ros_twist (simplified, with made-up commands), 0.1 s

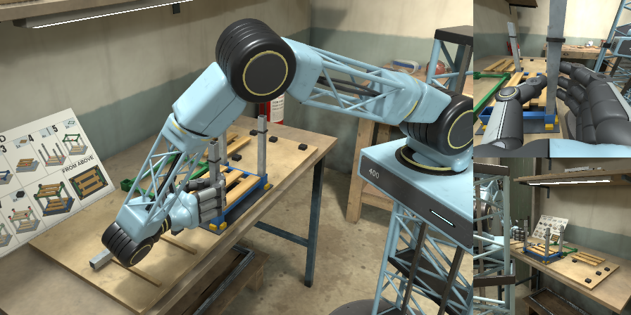R 533 -251 161, -88 -48 -1, -48 88 1, 14, tips 0 -19 175, 30 18 178, 0 18 178, -30 18 178. Base. Camera 831 584 718, -36 -81 -47, -91 41 -2

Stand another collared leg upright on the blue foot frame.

twist: {linear: {x: -0.001, y: 0.000, z: -0.020}, angular: {x: 0.00, y: 0.00, z: 0.00}}
gripper: {position: 0.000}
thumb: {thumb_x: 0.000, thumb_y: 0.000, thumb_z: 0.000}
index: {index_x: 0.000, index_y: 0.000, index_z: 0.000}
middle: {middle_x: 0.000, middle_y: 0.000, middle_z: 0.000}
ring: {ring_x: 0.000, ring_y: 0.000, ring_z: 0.000}
cmd_vel: {linear: {x: 0.000, y: 0.000}, angular: {z: 0.00}}
